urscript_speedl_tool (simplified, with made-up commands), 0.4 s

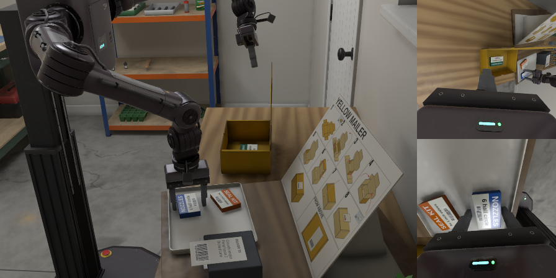R -89 698 1034, -2 100 9, -98 0 -17, 69. L 133 478 1540, 13 85 -51, -21 -48 -85, 0. Base. Camera 728, -2 44 90, 100 5 0

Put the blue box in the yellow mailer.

right: speedl(in_tool([0.000, 0.000, 0.000, 0.00, 0.00, 0.00]), a=5)
right: rq_move(104)
left: speedl(in_tool([-0.001, 0.000, -0.001, 0.00, 0.00, 0.00]), a=5)
left: rq_move(255)
set_base([0.000, 0.000, 0.000])
